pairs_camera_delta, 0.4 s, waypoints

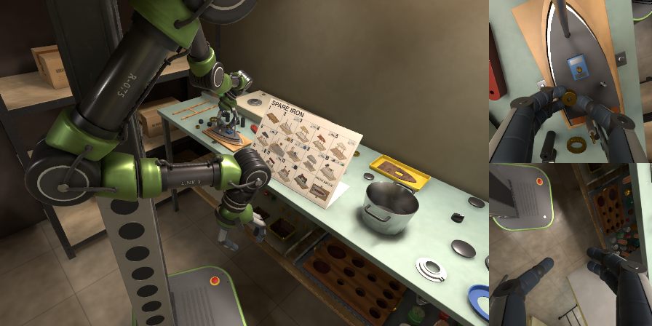R 4 205 782, 25 72 65, 90 -41 11, 49, tips 0 -34 146, 12 32 147, -12 32 147. L -84 -192 1487, -3 81 59, -95 16 -27, 14, tips 0 17 145, 12 -15 146, -12 -15 146. Base. Camera 775, 4 -81 -59

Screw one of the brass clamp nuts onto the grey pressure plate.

R: position x=+0 y=+0 z=+0 rotation rx=+0.0 ry=+0.0 rz=+0.0 grip=+1 thumb thumb_x=+0 thumb_y=+0 thumb_z=+0 index index_x=+0 index_y=+0 index_z=+0 middle middle_x=+0 middle_y=+0 middle_z=+0 | L: position x=+1 y=+0 z=+0 rotation rx=+1.2 ry=-21.5 rz=-15.6 grip=+1 thumb thumb_x=+0 thumb_y=+0 thumb_z=+1 index index_x=+0 index_y=+3 index_z=+0 middle middle_x=+0 middle_y=+1 middle_z=+1 | base forward=+0 left=+0 turn_left=+0.0
